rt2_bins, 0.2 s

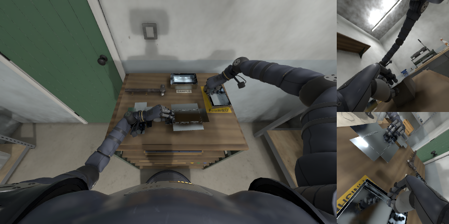R 623 -269 82, 13 -10 -99, -5 99 -11, 3, tips 16 35 125, 23 53 125, 7 53 125, -10 43 56, -22 42 51. L 439 -14 81, 6 -86 -50, -4 50 -86, 13, tips 15 -33 125, 24 -60 126, 6 -62 126, -10 -40 66, -22 -39 59. Base. Head 0 56. Camera 123 0 614, 56 0 -83, 0 -100 0

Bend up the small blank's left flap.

0 127 129 136 136 129 129 238 128 126 128 128 130 128 128 131 128 128 127 129 128 128 129 129 128 133 122 127 127 243 128 128 128 128 130 128 128 131 128 128 128 128 128 128 128 128 128 128 128 128
